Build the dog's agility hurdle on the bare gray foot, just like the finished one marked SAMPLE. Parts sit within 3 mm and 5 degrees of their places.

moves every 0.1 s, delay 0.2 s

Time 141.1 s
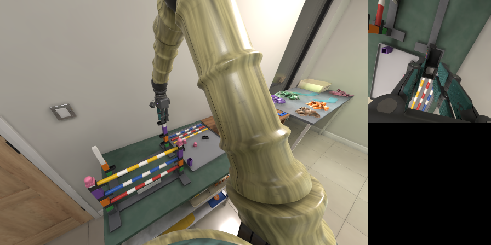C534 R464613416500600500440500580026e502480328

R500507499
hold
hold
R500500500500500500512
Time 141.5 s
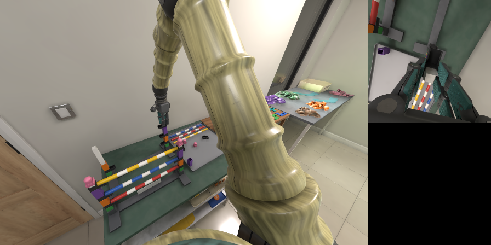C534 R464619416500600500440500580026e500483331

hold
hold
hold
R500494500
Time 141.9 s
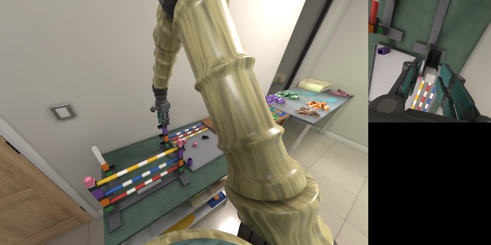C534 R464619416500600500440500580039e500483331

R500485500
R503476502
R510470505499501502500
R521479511497503504500
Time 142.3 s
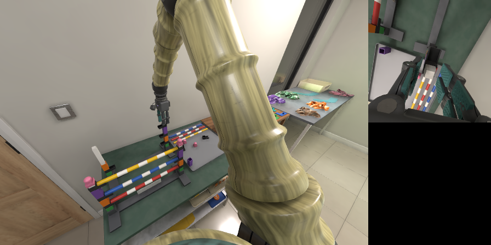C534 R464615416500600500440500580038e501482330

R534498519495505505500e538502522
R541515524495506507503
R542523524495507507500
R540526520496507507500
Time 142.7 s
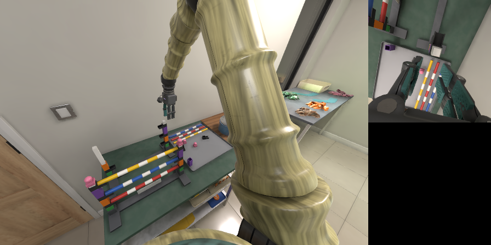C534 R475609423494600496444500583039e512480333

R537528516497506507500
R536531515497506507500
R536534515496506507500
R535537514497505507500
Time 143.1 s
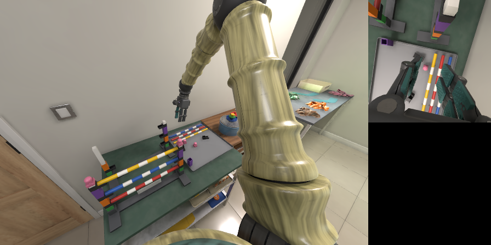C534 R493621431482598490453500588041e531487347

R534536513497505507500
R535535512497506508500
R535534512498506508500e546532520
R536534513498506507500e546534518
